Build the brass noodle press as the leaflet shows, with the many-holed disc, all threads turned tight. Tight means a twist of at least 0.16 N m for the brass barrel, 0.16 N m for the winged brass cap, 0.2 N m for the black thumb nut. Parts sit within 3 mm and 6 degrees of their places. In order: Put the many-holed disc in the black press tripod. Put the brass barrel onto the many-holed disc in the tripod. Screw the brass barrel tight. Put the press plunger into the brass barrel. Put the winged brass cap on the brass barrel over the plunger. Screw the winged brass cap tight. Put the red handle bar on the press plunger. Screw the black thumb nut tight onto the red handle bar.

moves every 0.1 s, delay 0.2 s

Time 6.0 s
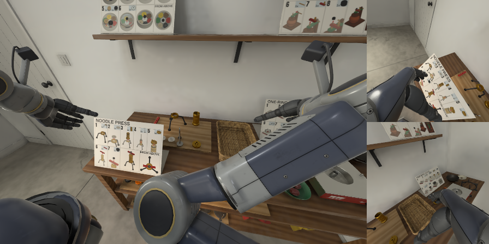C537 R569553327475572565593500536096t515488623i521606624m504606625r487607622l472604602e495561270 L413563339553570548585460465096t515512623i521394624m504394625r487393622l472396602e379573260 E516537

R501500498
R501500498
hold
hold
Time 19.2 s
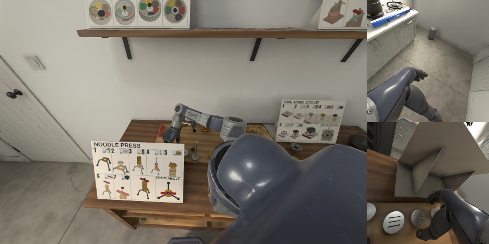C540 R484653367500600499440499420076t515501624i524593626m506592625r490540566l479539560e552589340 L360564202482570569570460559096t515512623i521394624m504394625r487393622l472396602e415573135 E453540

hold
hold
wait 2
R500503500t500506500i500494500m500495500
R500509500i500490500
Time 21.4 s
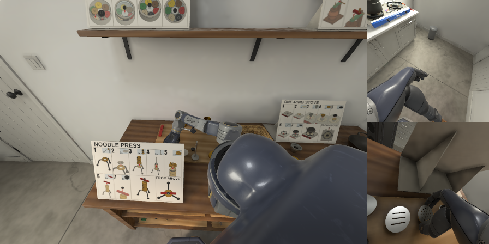C540 R484663368500600500440500420047t515514624i524576626m506576625r490540566l479539560e549594339 L360564202482570569570460559096t515512623i521394624m504394625r487393622l472396602e415573135 E453540

Ri500496499m500498499r500500497
Rr500500497l501501498
R501498501500502500500m500497500l500501498
R501495501500506500500t501505500r500501498e505497500
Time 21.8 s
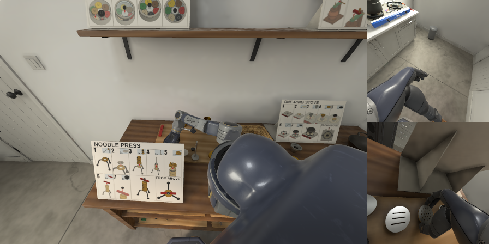C540 R484663368500600500440500420045t515516624i524576625m506577625r490540563l479539557e549594339 L360564202482570569570460559096t515512623i521394624m504394625r487393622l472396602e415573135 E453540

R501490501500511501500e513496497
R501485500500516501500
R502481503500518500500
R503477507500519500500i499497500r499501499l500500499
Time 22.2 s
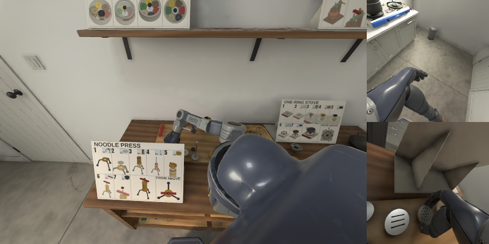C540 R485660368499600499431499428045t515516624i524575625m506576625r490541561l479540555e552593339 L360564202482570569570460559096t515512623i521394624m504394625r487393622l472396602e416573135 E453540

R505475513500519500500
R507474519500519500500e514488498
R510474526500519500500e510486501
R512474533500519500500e505486503
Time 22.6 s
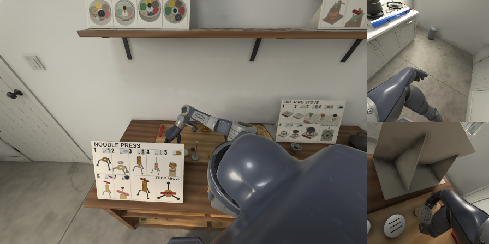C540 R486650373500600500413500450045t515516624i524575625m506576625r490542560l478540554e560591336 L360564202482570569570460559096t515512623i521394624m504394625r487393622l472396602e415573135 E453540

R514476539500519500500e501485504
R514478542500519500500e497486505
R514481541500519500500e494488507
R514485539500519500500e494489506
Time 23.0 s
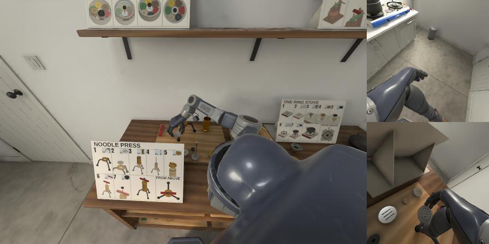C540 R491640388500600499403500478045t515516624i524575625m506576625r490542560l478540554e563584337 L360564202482570569570460559096t515512623i521394624m504394625r487393622l472396602e415573135 E453540

R513488536501519500500
R511491532501519500500
R510495527500519500500
R508498523500519500500
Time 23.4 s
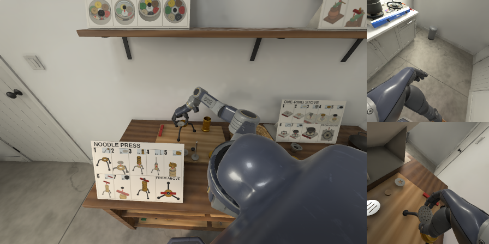C540 R497634405499600499400500507045t515516624i524575625m506576625r490542560l478540554e560580340 L360564202482570569570460559096t515512623i521394624m504394625r487393622l472396602e415573135 E453540

R507502518501518500500
R505504513501517500500e504498499
R503505507501513500500
R501503502501508500500
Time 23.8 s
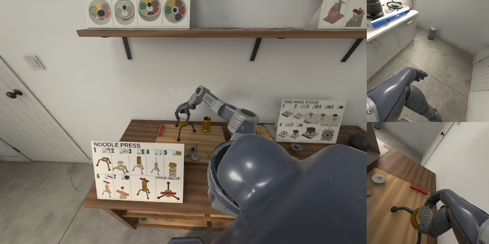C540 R500634415499600499406500534045t515516624i524575625m506576625r490542560l478540554e559579340 L360564202482570569570460559096t515512623i521394624m504394625r487393622l472396602e415573135 E453540

R501502499500504500500
hold
hold
hold
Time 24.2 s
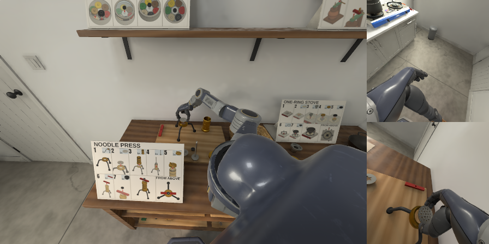C540 R500635416499600499410499545045t515516624i524575625m506576625r490542560l478540554e561579339 L360564202482570569570460559096t515512623i521394624m504394625r487393622l472396602e415573135 E453540

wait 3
R500501499
R500504499
R500506499
R500506498
R500505498
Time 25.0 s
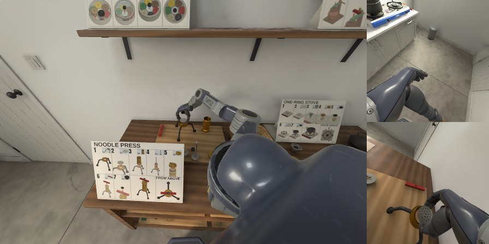C540 R500636416499600500410499544045t515516624i524575625m506576625r490542560l478540554e561579339 L360564202482570569570460559096t515512623i521394624m504394625r487393622l472396602e415573135 E453540

R500504499
hold
hold
hold
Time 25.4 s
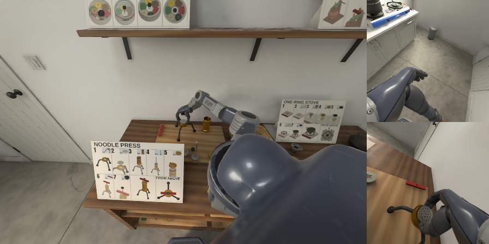C540 R500639416499600500410499544045t515516624i524575625m506576625r490542560l478540554e560581339 L360564202482570569570460559096t515512623i521394624m504394625r487393622l472396602e415573135 E453540

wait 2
Rt500503500i500499500m500499500
Rt500499500i500499500m500499500
Rt500498500i500502500m500502500
Rt500497500i500503500m500503500
Rt500497500i500504500m500504500
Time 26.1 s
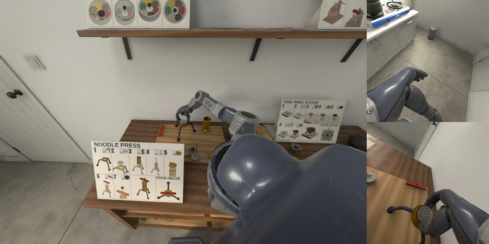C540 R500639416499600500410499544046t515515624i524576625m506576625r490542560l478540554e560581339 L360564202482570569570460559096t515512623i521394624m504394625r487393622l472396602e415573135 E453540

hold
hold
hold
hold
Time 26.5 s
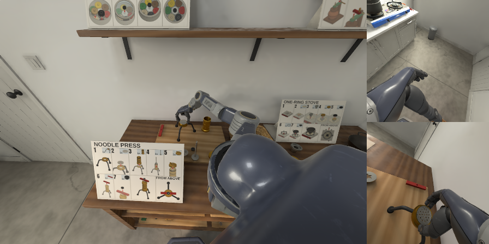C540 R500639416499600500410500544054t515511624i524580625m506580625r490542560l478540554e560581339 L360564202482570569570460559096t515512623i521394624m504394625r487393622l472396602e415573135 E453540

hold
R501492499t500492500i500509500m500509500r500500502l500500502
R503484500500501500500t500486500i500516500m500515500l501499503
R517479502500503500500t500488500i500514500r500501503l501498503
R533477504500504500500r500500502l501499503e515487495
R546480507500505500500r500500502l500500502e516488494
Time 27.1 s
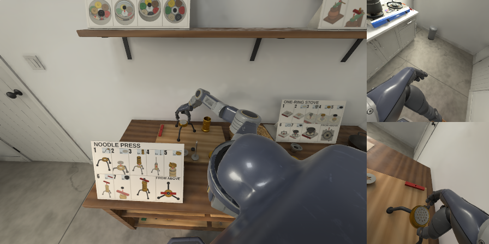C540 R501635416499600499411500545074t515502625i524591626m506591625r490542562l479540556e561580339 L360564202482570569570460559096t515512623i521394624m504394625r487393622l472396602e415573135 E453540

R552487508500506500500e515492493
R554493509500506500500r500500502l500500501
R554497509500506500500r500499501
R551502508500505500500r500499501
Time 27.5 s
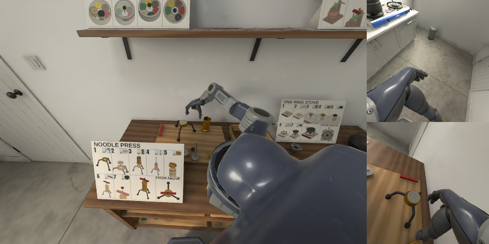C540 R521628420499600500415500553082t515498624i524595625m506595625r490542564l478539559e568575336 L360564202482570569570460559096t515512623i521394624m504394625r487393622l472396602e415573135 E453540

R545506507500504500500r500499501
R531510505500503499500
R516511502500502499500
R506506500
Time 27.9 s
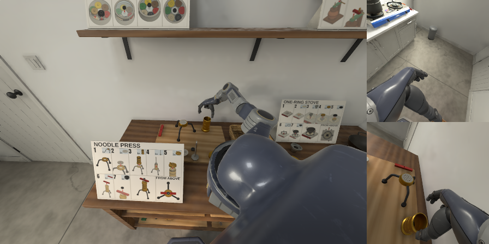C540 R541629423499600500419499558082t515498624i524595625m506595625r490541565l478539559e570576334 L360564202482570569570460559096t515512623i521394624m504394625r487393622l472396602e415573135 E453540

hold
R500499499
hold
hold
hold
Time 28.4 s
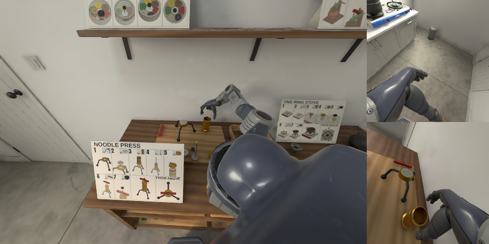C540 R545632424500600500420500559082t515498624i524595625m506595625r490541566l478539559e569577335 L360564202482570569570460559096t515512623i521394624m504394625r487393622l472396602e415573135 E453540

hold
R499504499t500505500i500495500m500495500
R499511499
R499520499m500495500
R500526499t500504500i500495500m500495500e494509502
R500523499t500504500
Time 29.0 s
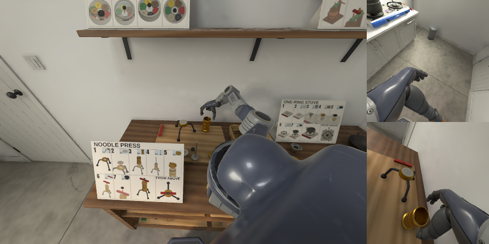C540 R544635424500600500420500559075t515502625i524591625m506591625r490541566l478539559e569578335 L360564202482570569570460559096t515512623i521394624m504394625r487393622l472396602e415573135 E453540

R500515499t500504500
Rt500504500m500498500
R501501499t500502500m500499500
Rt500503500i500498500m500498500
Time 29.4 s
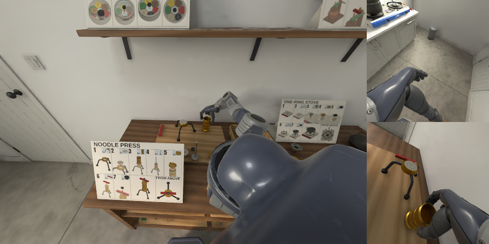C540 R544644424500600499420500559066t515506625i524587625m506587625r490541566l478539559e566582335 L360563202482570569570460559096t515512623i521394624m504394625r487393622l472396602e415573135 E453540

Rt500499500i500499500m500501500
Rt500499500m500501500
Ri500501500m500501500
Rt500508500i500492500m500491500
Rt500511500i500488500m500488500
Rt500511500i500488500m500488500
Rt500498500i500495500m500495500
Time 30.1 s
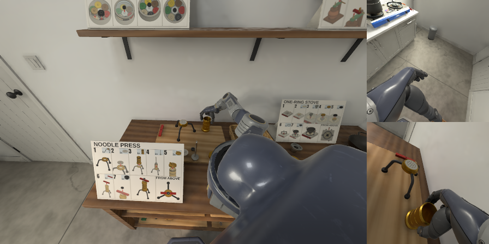C540 R544645424500600500420500559061t515509625i524584626m506585625r490541566l478539559e566582335 L360564202482570569570460559096t515512623i521394624m504394625r487393622l472396602e415573135 E453540

Rt500509499i499496499m500496499r500500499
Rt501521496i499491498m500492497r500500497l501501498
Rt502531493i499487497m500488496
Rm500487496r500500497l501501497
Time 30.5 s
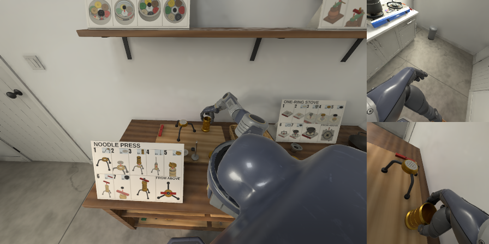C540 R544645424500600500420500559050t515512625i524577626m506577626r490541566l478539559e566582335 L360564202482570569570460559096t515512623i521394624m504394625r487393622l472396602e415573135 E453540

Rt502530493i498484497m500484496r500500497
Rl500500498
R500498499r500500497l500500498
R499498499
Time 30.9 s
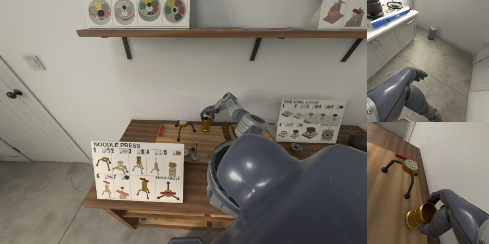C540 R544645424500600500420500560048t516515624i524577625m506577625r490541561l479540556e566582335 L360563202482570569570460559096t515512623i521394624m504394625r487393622l472396602e415573135 E453540

Rr500501497l500501498
hold
Rr500501498l500501498
hold
R500497499r500501498l500501498
R500491499
R498483498500499500500
